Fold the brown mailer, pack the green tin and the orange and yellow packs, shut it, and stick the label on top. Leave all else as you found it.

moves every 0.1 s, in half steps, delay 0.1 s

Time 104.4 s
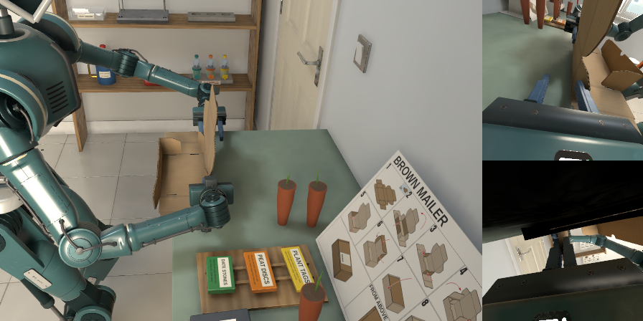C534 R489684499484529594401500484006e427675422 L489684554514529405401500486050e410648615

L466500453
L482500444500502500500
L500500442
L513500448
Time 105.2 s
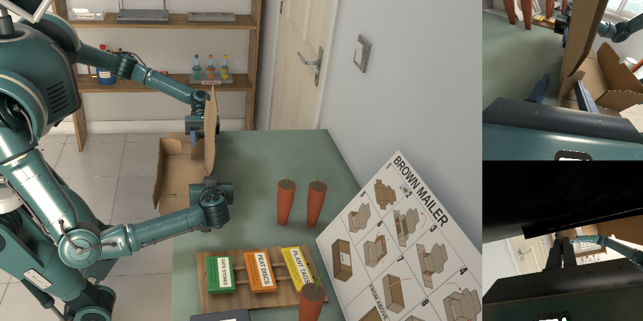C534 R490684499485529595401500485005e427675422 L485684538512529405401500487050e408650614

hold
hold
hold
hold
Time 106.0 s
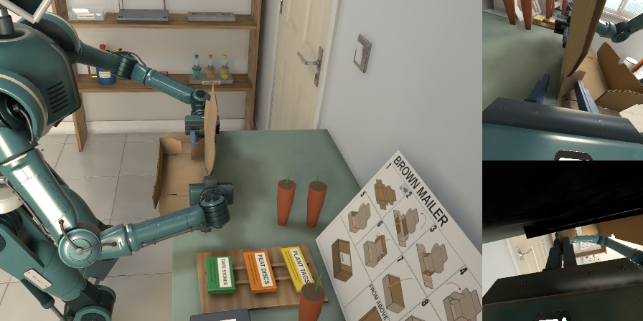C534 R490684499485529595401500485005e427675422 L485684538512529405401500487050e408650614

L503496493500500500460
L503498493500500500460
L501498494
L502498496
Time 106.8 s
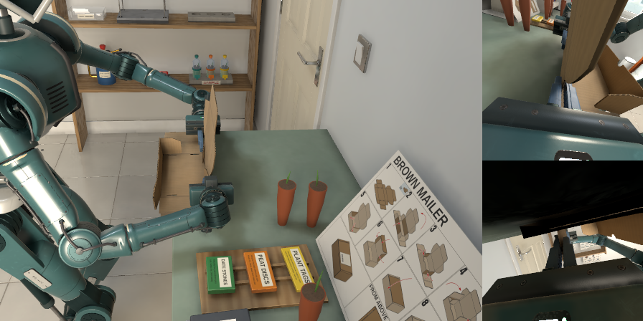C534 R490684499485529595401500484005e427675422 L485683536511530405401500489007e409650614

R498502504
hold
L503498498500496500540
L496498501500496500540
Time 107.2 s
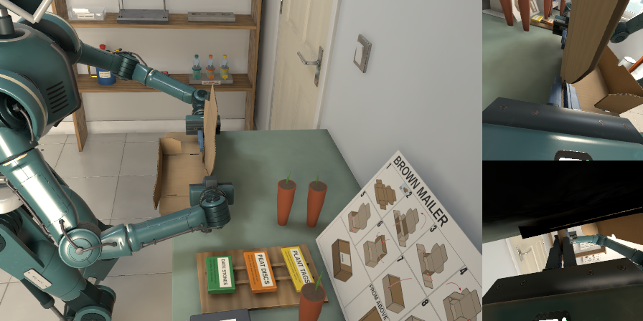C534 R490684499485529595401500484005e427675422 L485683536511530405401500489008e410650613

L486500507499496498540
L479502512500498500533
L479500512
L481500511
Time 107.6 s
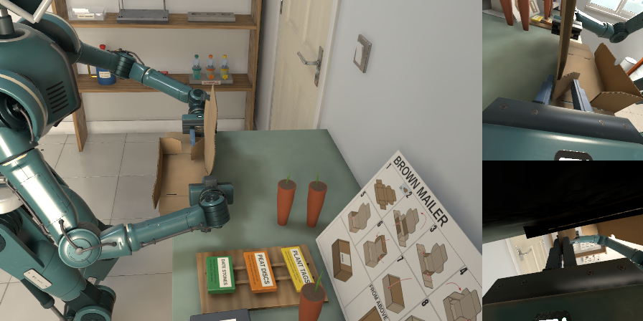C534 R489684499485529594401500484005e427675422 L481683538512530405401500487044e406649616

L481500515
L486500529
L491500544e487488516
L494502552e487486516
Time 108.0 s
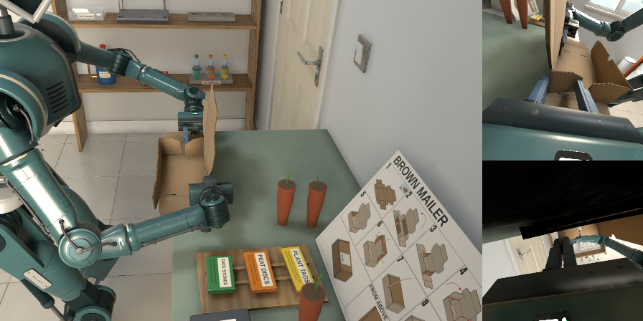C534 R489684499485529594401500484005e427675422 L478683542512530405401500487050e403649618

L492498553501500494500
L478478553507498471500
L463462556515496447500
L453458553519494435500
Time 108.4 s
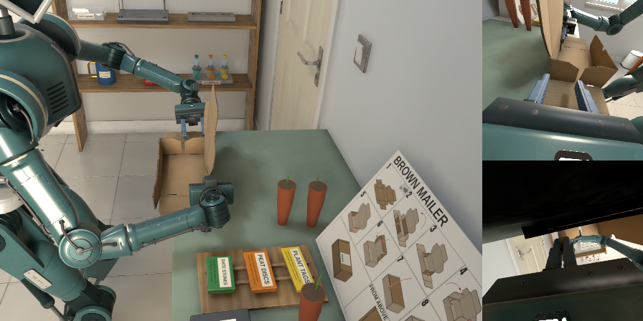C534 R490684499485529594401500484005e427675422 L475680554518531407402514486050e397645623

L450468548522494432500
L444486539525496433500
L442502529527496439500
L456508517521498455500
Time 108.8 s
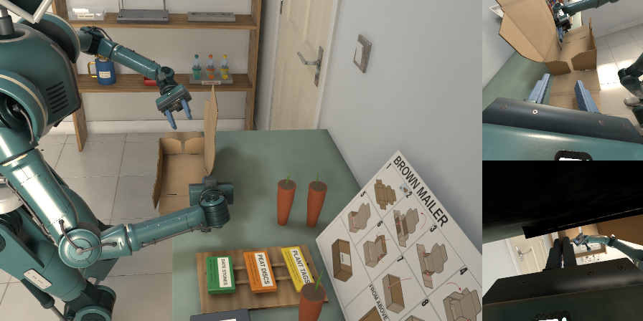C534 R489684499485529594401500484005e427675422 L463675563538533414422561489050e376635632

L473508510514498474500
L483506507509500482500
L483506507509500484500
L483508504507498486500
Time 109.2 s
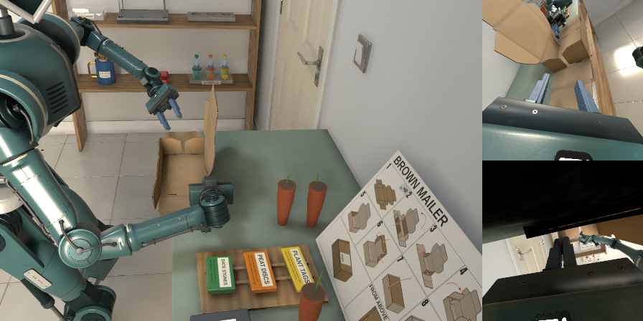C534 R489684499485529594401500484005e427675422 L458676565546533418436577495050e368628634

L483508504507498486500
L483506504509500484500
L484506506508500483500
L482506502508500483500
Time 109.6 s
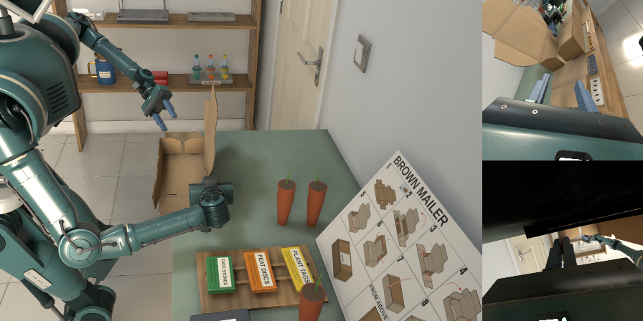C534 R489684499485529594401500484005e427675422 L454678566551532420446584499050e365624634

L479506504509498482500
L480506506509498482500
L480508506509498482500e457518490
L481506508509498482500e454526485
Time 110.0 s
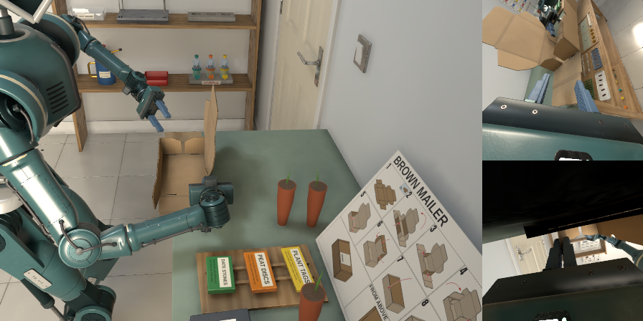C534 R489684499485529594401500484005e427675422 L450679568557530423458590504050e358626633

L478506507509498482500
L474508508511498476500e437544470
L462516511515496461500e400576439
L455526515517494453500e386602405
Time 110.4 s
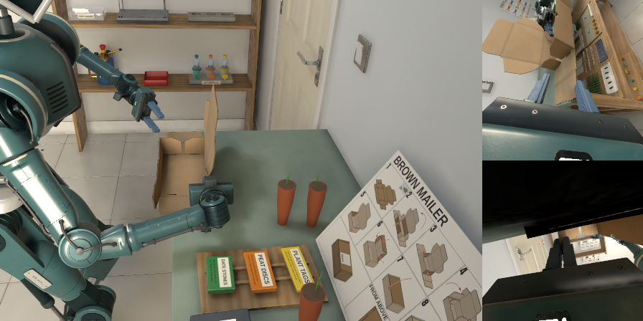C534 R489684499485529594401500484005e427675422 L443681570565525428478597513050e340638625

L467544508505494461500e413616387
L487562499488496474500e465614396
L505578489471498486500e508608411
L519576485467498493500e536598421
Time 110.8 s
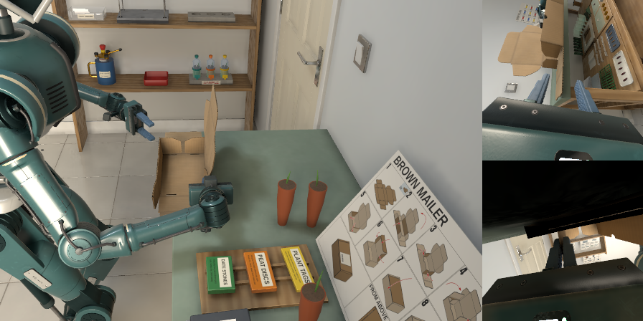C534 R489684499485529594401500484005e427675422 L439692570571508430499599510050e329656607

L534556480472500497500e548576442
L548532478483500499500
L558514478491500501500
L554504481494500502500
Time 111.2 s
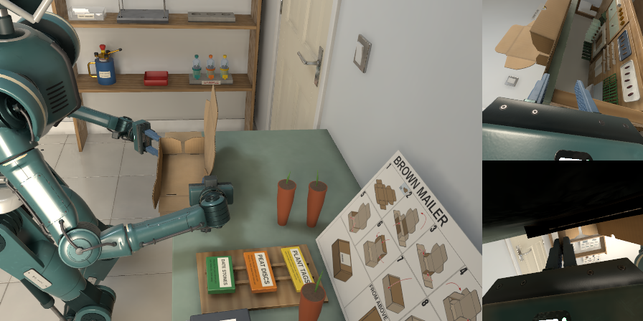C534 R489684499485529594401500484005e427675422 L447702566571493430502600492050e339673594

L532500491
hold
hold
hold
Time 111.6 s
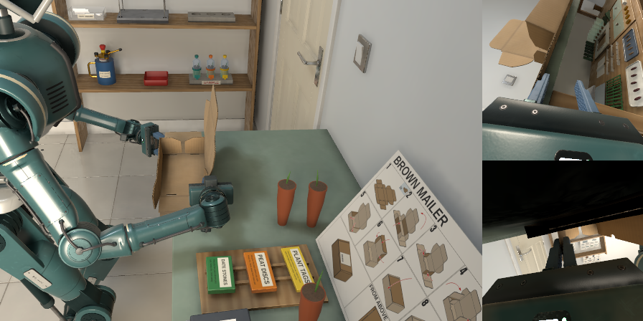C534 R489684499485529594401500484005e427675422 L453702564571492430501599489050e345676594

L500500500
hold
hold
L503470508510500501500
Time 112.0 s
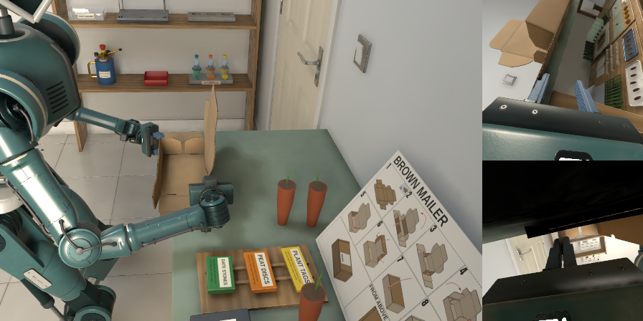C534 R489684499485529594401500484005e427675422 L453702564571492430501599490050e345676594

L506438516520500501500
L504424514534500504500e480434578
L506426506547500505500
L517428496551500505500
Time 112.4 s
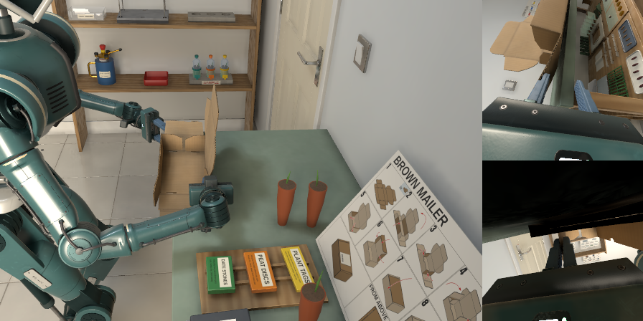C534 R490684499485528595401500485005e427675422 L454690567571508430498600509050e342669603

L527430487547500505500
L528448481533500502500e565396587
L526462481522502500500e565418558
L524470482517502501500e566426545
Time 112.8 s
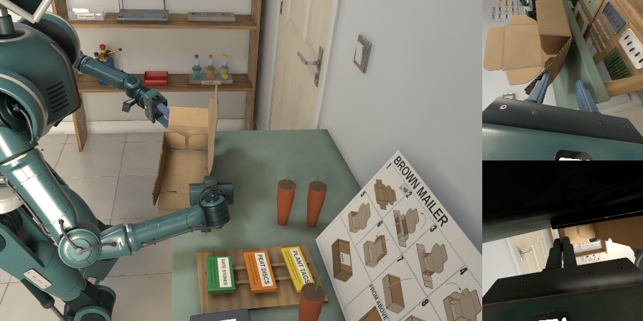C534 R490684499486528595401500485005e427675422 L459678564570531436495592539050e350645625

L522472483516500502500e565426536
L519476482513500501500e552450521
L517478479507502500500e532490505
L521482477506500501500
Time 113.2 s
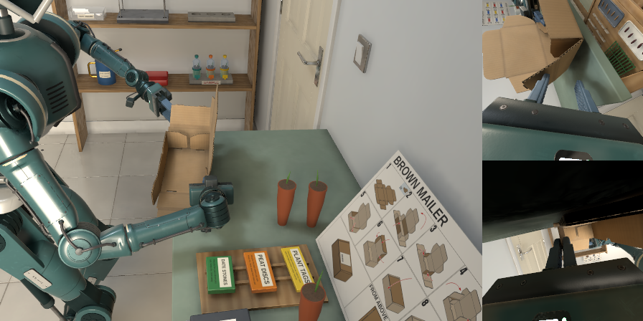C534 R490684499486528595401500485005e427675422 L463673560570539440494587549050e363631633

L522482476508500502500
L528484470511500502500
L538484453513500501500
L541490439521500503500
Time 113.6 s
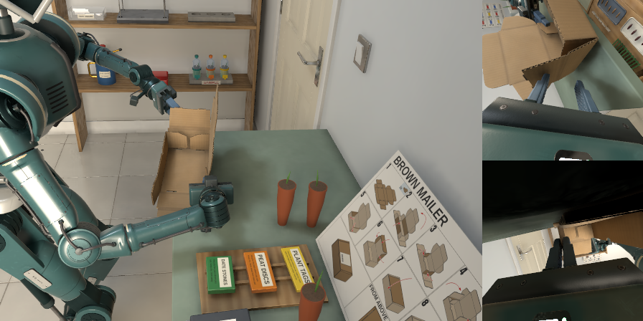C534 R490684499486529595401500485005e427675422 L469669554569544443493583555050e368640630

L533502437535500503500
L520514446548500504500
L509524463557500506500
L507532474560500508500
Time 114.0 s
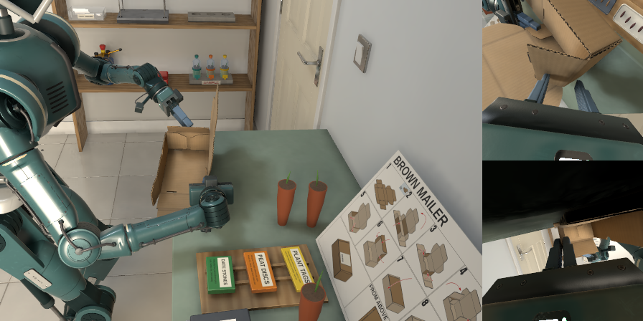C534 R490684499485529595401500485006e427675422 L475670542567563461490560579050e389660616

R498502501500500500500 L508538483560500508500e590512447
L508538490560500508500e584504449
L508542494562500510500e578502444
L511540498552502509500e560500453
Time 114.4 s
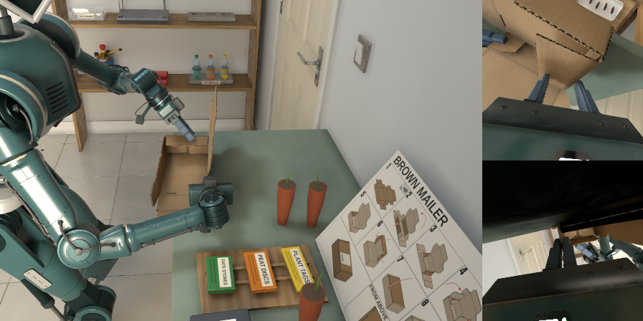C534 R490685499486529595401500485005e426675422 L476675540564576490487524596050e404662608

L509536503538502506500
L509538506521502506500
L507540507
L504532507501500502500
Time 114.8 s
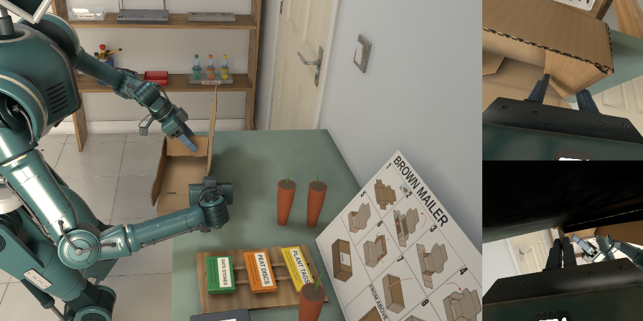C534 R489685499486529595401500485005e426675422 L478682540561579508487500599050e413662601

L501518504
hold
hold
hold
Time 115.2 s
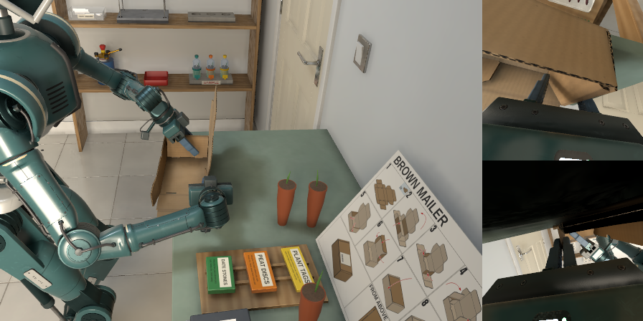C534 R489685499486529595401500485005e426675422 L479685541561579508487500599050e411663601

hold
L502502503500502500460
L504504507500502500460
L507504510503502501460
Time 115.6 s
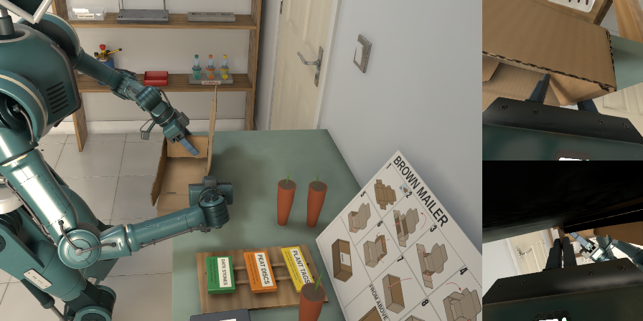C534 R489685499486529595401500485005e426675422 L479685541561579507488500599044e411662601

L506504506502504499461
L507504503500506500500
L508506504
L507508507503502501500
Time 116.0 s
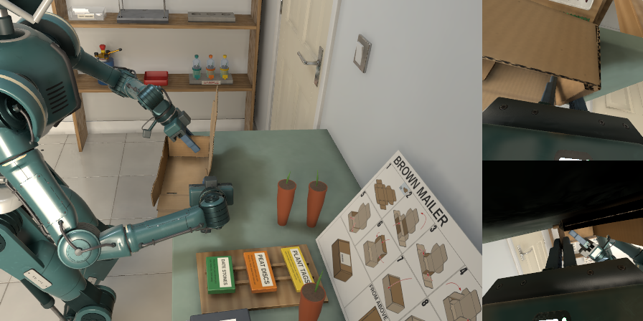C534 R490685498486529595401500486005e426675422 L480685543562578504492501600022e409661604

L508510509504502502500
L508512509
L508512509506502501500
L509514506
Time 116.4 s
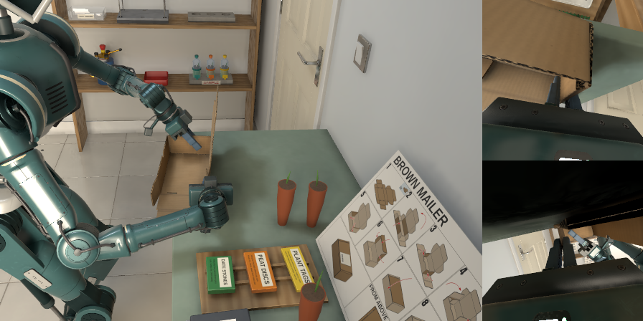C534 R490684498487530595401500486005e426675422 L481686545562578502494502600010e408661606

L510514508503500501500
R496502505 L511514509
L510514508501498502500
hold
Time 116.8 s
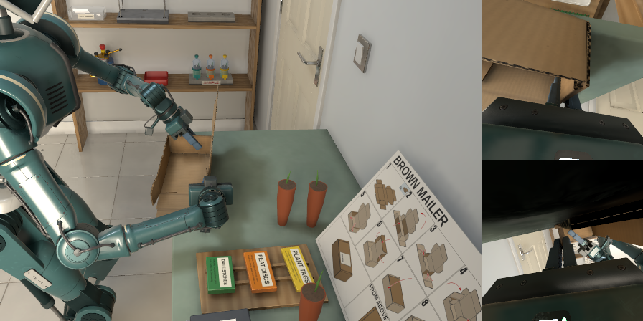C534 R490684499488529595401500487006e426675422 L481686545562578502497500600009e408660607

hold
L506518506501496502507
L506524506
L506524506
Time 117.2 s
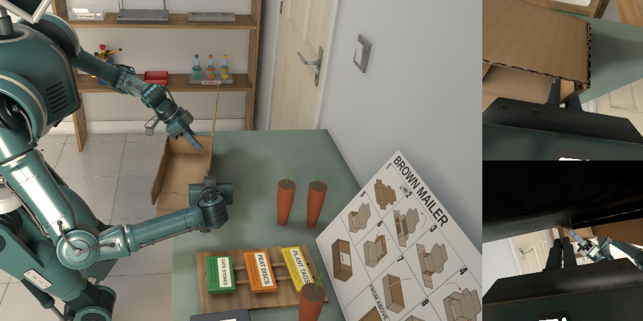C534 R490684499487529595401500487006e426675422 L482686545562578502496500600010e408660607

L503522505
L503520505501498502507
hold
hold
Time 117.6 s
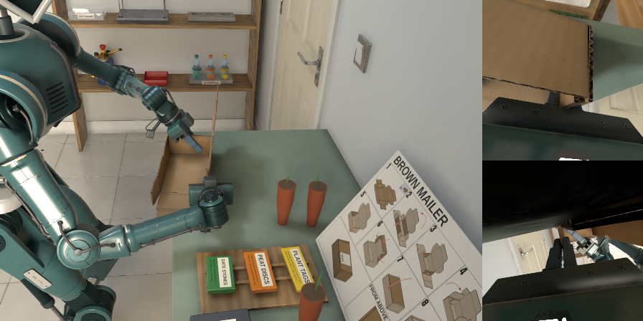C534 R490684499487529595401500486006e426675422 L482688545562579502496500600010e408661606

hold
L506512508506498501530
L509512511510500501500
L513508508512502499500
